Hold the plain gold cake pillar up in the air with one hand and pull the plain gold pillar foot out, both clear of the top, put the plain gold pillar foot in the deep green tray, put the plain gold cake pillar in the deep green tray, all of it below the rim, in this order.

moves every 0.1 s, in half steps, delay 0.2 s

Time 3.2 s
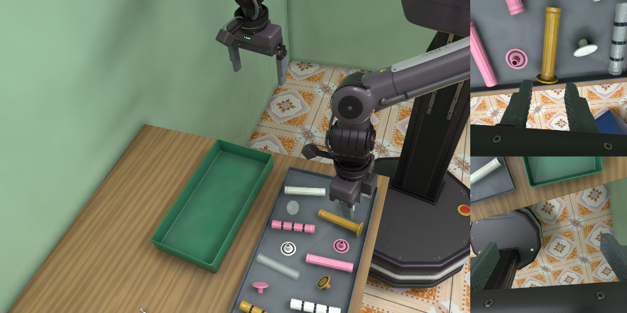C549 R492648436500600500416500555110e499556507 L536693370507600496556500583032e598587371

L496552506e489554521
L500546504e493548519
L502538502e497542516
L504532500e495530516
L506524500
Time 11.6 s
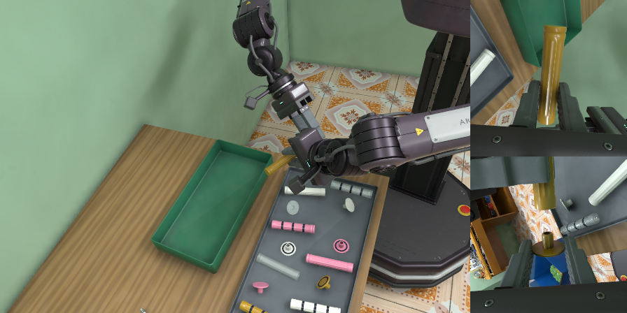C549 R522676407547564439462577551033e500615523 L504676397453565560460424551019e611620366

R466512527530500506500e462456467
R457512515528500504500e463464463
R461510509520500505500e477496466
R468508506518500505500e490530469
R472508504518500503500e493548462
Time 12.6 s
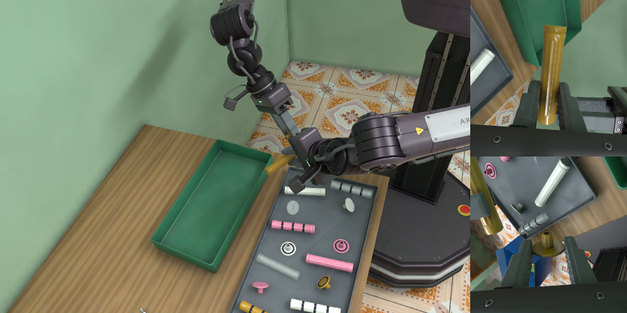C549 R508680416542583464458553574033e495617512 L504676397453565560460424551019e611620366

R460512499520500505500e472468444
R460510501520500505500e472456444
R458510501522500504500e473452436
R458512501522500504500e477452429
R458512501522500504500e483454425
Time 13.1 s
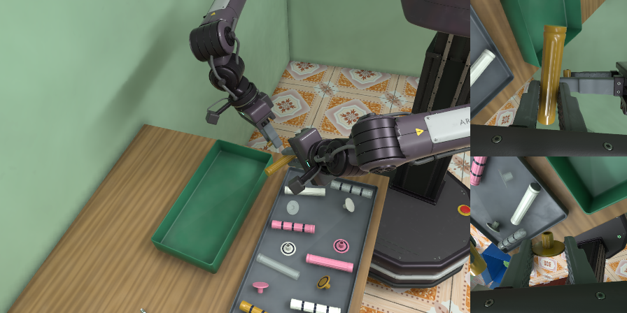C549 R496684415540590483456535583033e489613497 L504676397453565560460424551019e611620366

R456518501525500506500e490458417
R448534504533500508500e498462382
R442548504539500507500e517472350
R450556502527500508500e527492376
R468566498e526516416
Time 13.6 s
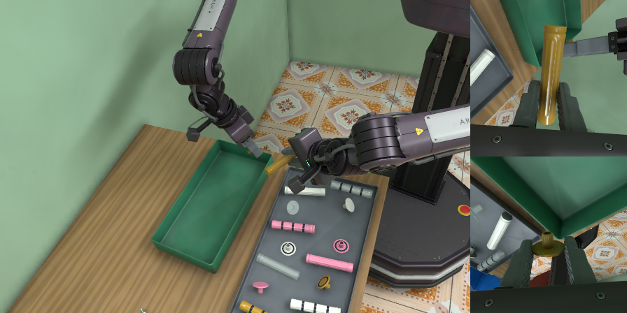C549 R483691415537593506455512589033e486601475 L504676397453565560460424551019e611620366

R488568503e522534450
R500558506e518538465
R504544506
R506532502
R506516502
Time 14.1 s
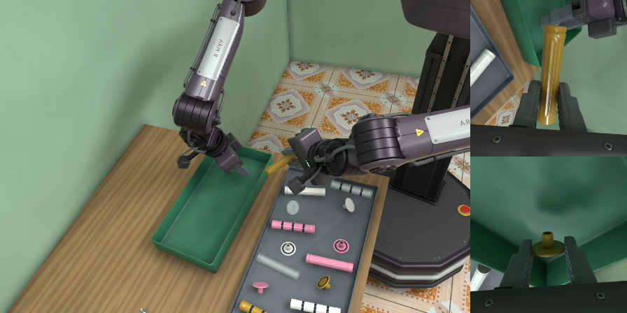C549 R474707415533593517455500589033e491604455 L504676397453565560460424551019e611620366

R506504500
hold
L502498502
R506500502500500500521
hold
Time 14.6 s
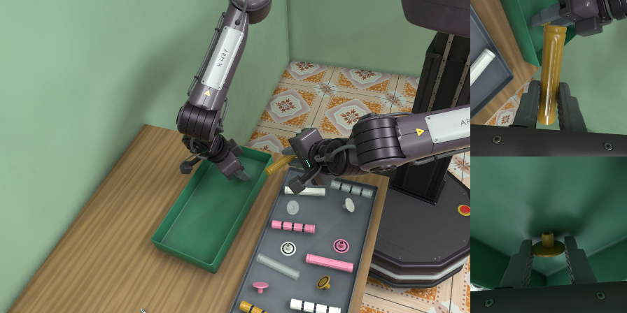C549 R474712415533593517455500589033e493607452 L504676397453565560460424551019e611620366

hold
hold
hold
hold
hold
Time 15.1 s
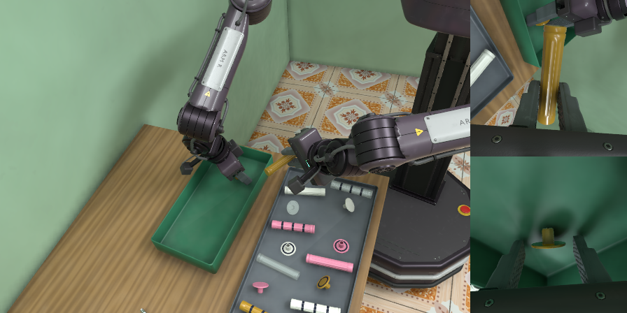C549 R474712415533593517455500589054e493607452 L504676397453565560460424551019e611620366

hold
R504470504
R504442502
R508422499e487448513
R514416497498500500500e487448521
R521422488484502499500
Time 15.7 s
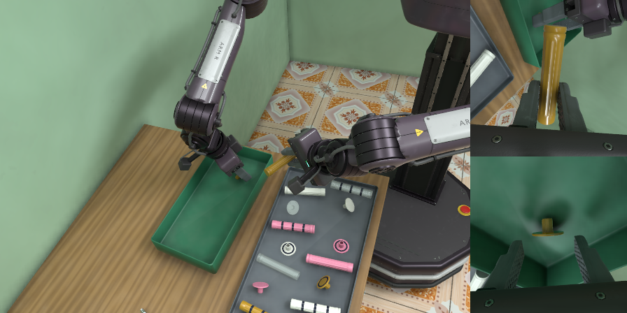C549 R474706415533593517455500589054e491603455 L504676397453565560460424551019e611620366

R529434480468504500500
R532444474452504501500
R534448467442506502500
R535452463440506502500
R539456457438506500500
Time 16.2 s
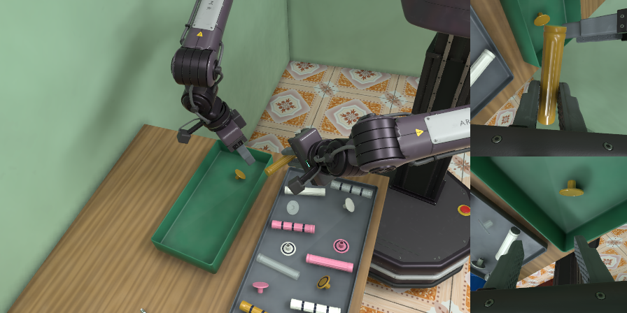C549 R480687410533594494457520588054e485593478 L504676397453565560460424551019e611620366

R541460455438506500500
R537462459440506502500
R533470464446506502500
R530478466456504501500
R527494464474502500500
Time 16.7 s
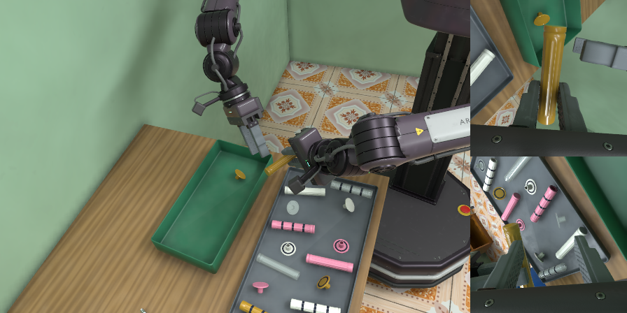C549 R490675399529576442461565566054e489596508 L504676397453565560460424551019e611620366

R525510462
R518516469
R513516479498500500460
R507508491498500500460
R504500500500500500460
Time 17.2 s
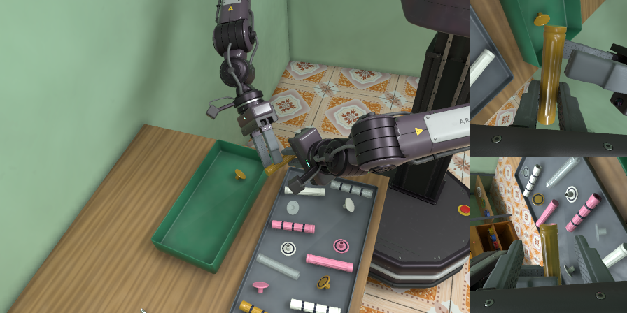C549 R496674389528563427462577552054e490598508 L504676397453565560460424551019e611620366

hold
hold
R504500500500500500460
R504500500500500500468
hold
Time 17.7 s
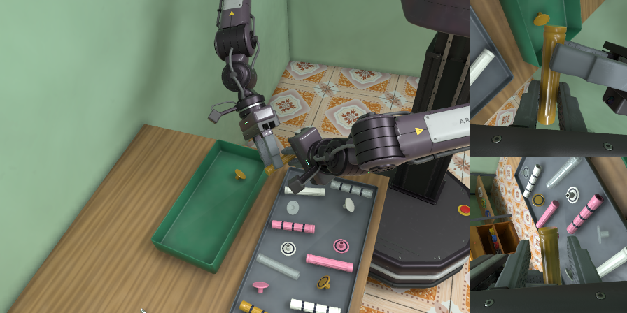C549 R497676388528562427462577551032e489598507 L504676397453565560460424551019e611620366

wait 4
L504498502500500500526
hold
hold
R502498500
L502498502
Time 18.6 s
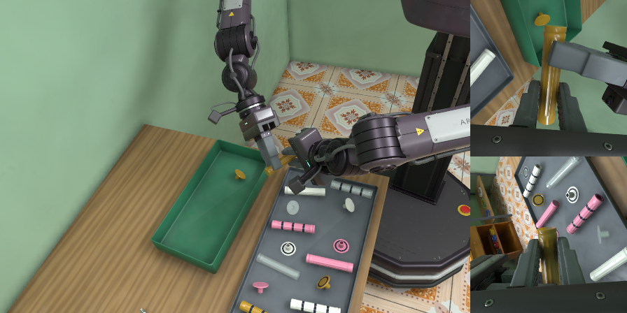C549 R497676388528562427462577551019e489598507 L504676397453565560460424551019e611620366

hold
hold
hold
R493500509500500502500 L512490493
R475506520 L522472476
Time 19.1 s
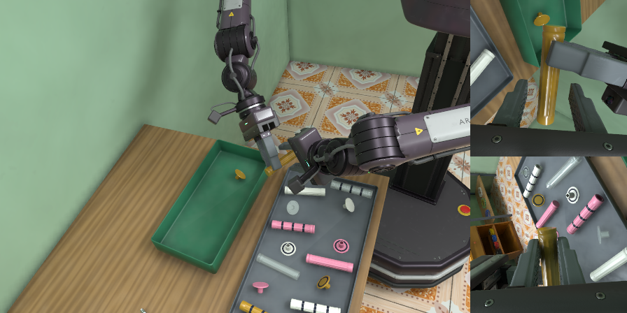C549 R497676388528562427462577551019e489598507 L504676397453565560460424551045e611620366

R459514521509496509500e495490490 L530460466
R447520510522488523500e487490461 L532460466
R430526497533484534500e479494431 L528464468
R417532490539480541500e477492405 L522470472
R411532486541478545500e482484387 L515480483
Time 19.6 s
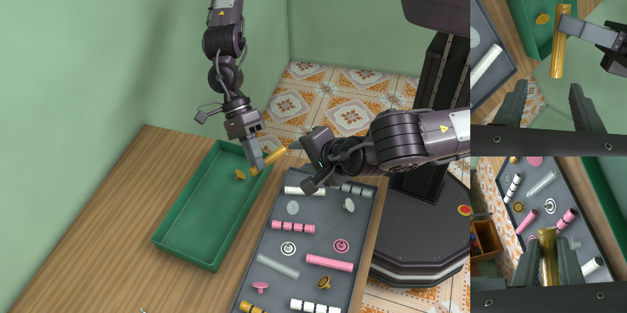C549 R485680391524573436450566556019e488597505 L510668390453565560460424551045e616618361

R411532486543480545500 L510490493
R415536488541480545500
R425542491541478545500
R441552494533484536500
R459566493515492519500
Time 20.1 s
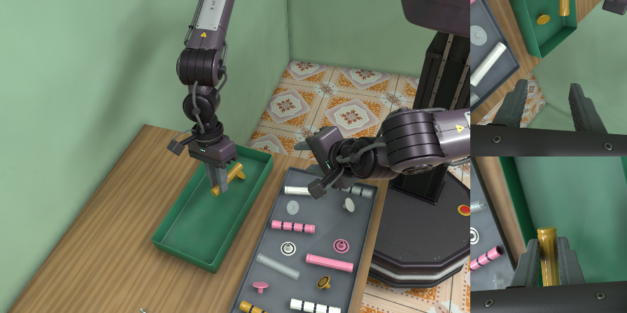C549 R461691387498596471421516558019e485594476 L512665386453565560460424551045e619615359

R476574496
R492568499500500502500e517540457
R502554502
R504538502
R504524502
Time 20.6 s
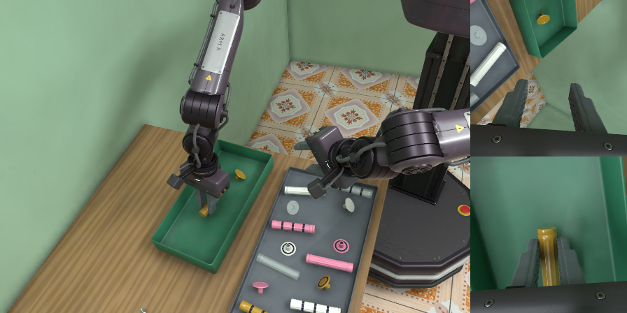C549 R452709386488598482416500555019e490601458 L512665386453565560460424551045e619616359

L504498502
hold
hold
hold
R502498502500500500519
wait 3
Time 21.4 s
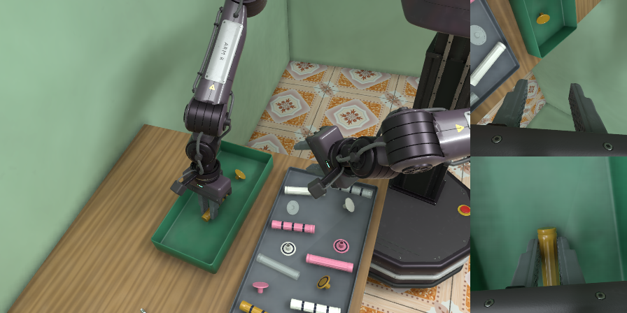C549 R452713386488597481416500555019e491604456 L512665386453565560460424551045e619616359

hold
hold
R504484502
R504462502
R502440502
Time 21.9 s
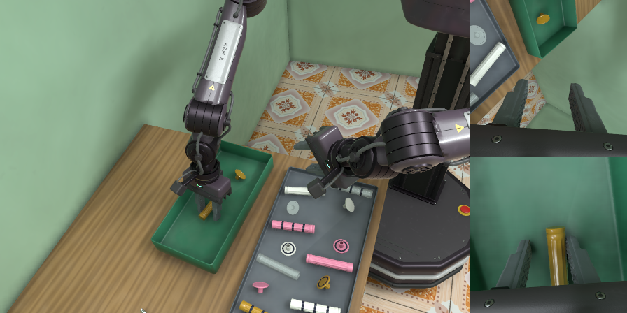C549 R452713386488598481416500555038e491605456 L512665386453565560460424551045e619616359

R504424500
R504420502500500500540
R504422502500500500540e497458508
R502430502500500500540
R502440502502500500537
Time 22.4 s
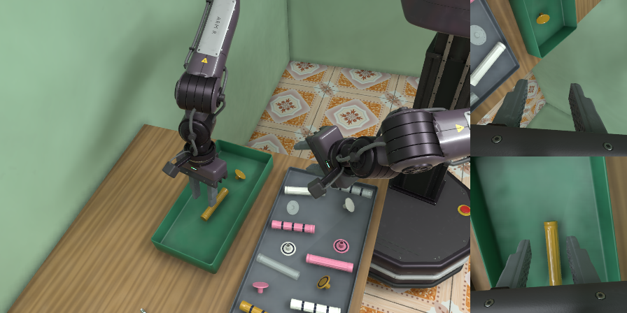C549 R452695386488597481416500555038e488596462 L512665386453565560460424551045e619616359

R504460500
R504482500
hold
hold
hold
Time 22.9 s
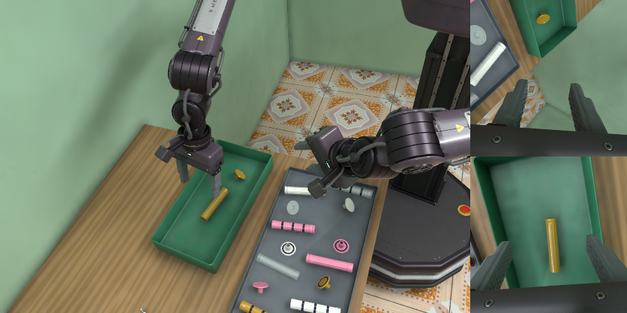C549 R452684386488598482416500555080e487589464 L512665386453565560460424551045e619615359

hold
hold
hold
hold
hold
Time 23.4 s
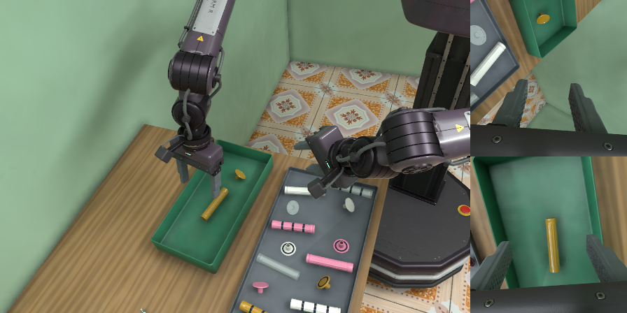C549 R452684386488598482416500555080e487589464 L512665386453565560460424551045e619615359

hold
hold
hold
hold
hold
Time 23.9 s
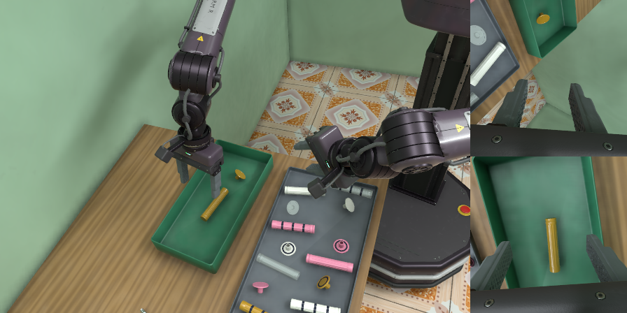C549 R452684386488598482416500555080e487589464 L512665386453565560460424551045e619615359

done
